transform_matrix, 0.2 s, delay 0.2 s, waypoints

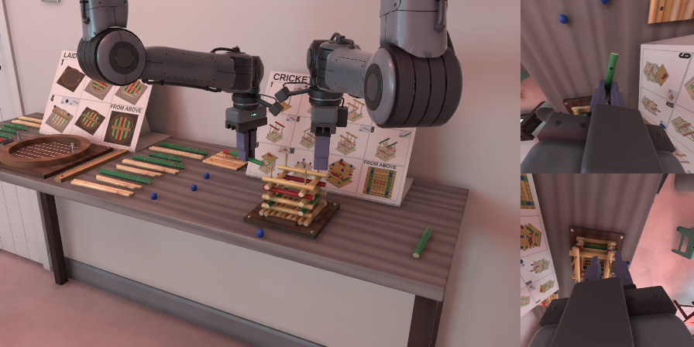R 257 -91 155, 0 0 -100, -94 -33 0, 28. L 358 141 97, 1 0 -100, 94 -34 1, 12. Base. Camera -629 -400 501, 83 42 -38, 46 -89 1
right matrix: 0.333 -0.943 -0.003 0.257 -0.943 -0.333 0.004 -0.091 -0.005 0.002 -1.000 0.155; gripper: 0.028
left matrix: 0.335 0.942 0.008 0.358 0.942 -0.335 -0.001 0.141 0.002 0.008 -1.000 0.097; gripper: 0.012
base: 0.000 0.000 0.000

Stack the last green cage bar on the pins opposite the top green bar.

right matrix: 0.588 -0.809 -0.003 0.271 -0.809 -0.588 -0.002 -0.148 0.000 0.003 -1.000 0.141
left matrix: 0.574 0.819 -0.001 0.350 0.819 -0.574 -0.001 0.121 -0.001 0.000 -1.000 0.134; gripper: 0.000
